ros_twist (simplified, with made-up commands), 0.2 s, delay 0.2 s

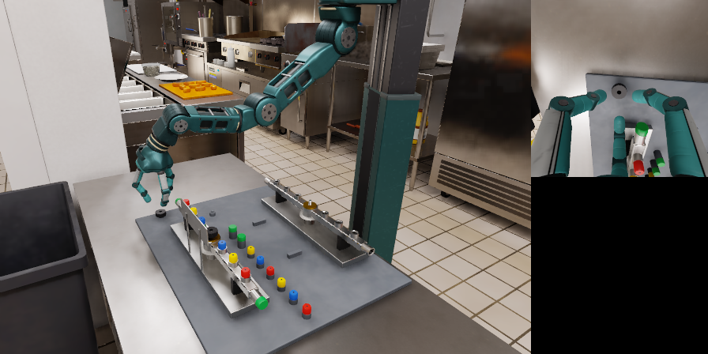R 631 259 76, 0 0 -100, -100 -2 0, 45, tips 0 -31 153, 26 15 152, -27 16 152. Base. Camera 396 1237 571, -7 -91 -41, -100 7 0

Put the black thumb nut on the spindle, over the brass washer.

twist: {linear: {x: 0.000, y: 0.000, z: 0.000}, angular: {x: 0.00, y: 0.00, z: 0.00}}
gripper: {position: 0.046}
thumb: {thumb_x: 0.000, thumb_y: 0.000, thumb_z: 0.000}
index: {index_x: 0.000, index_y: 0.000, index_z: 0.000}
middle: {middle_x: 0.000, middle_y: 0.000, middle_z: 0.000}
cmd_vel: {linear: {x: 0.000, y: 0.000}, angular: {z: 0.00}}
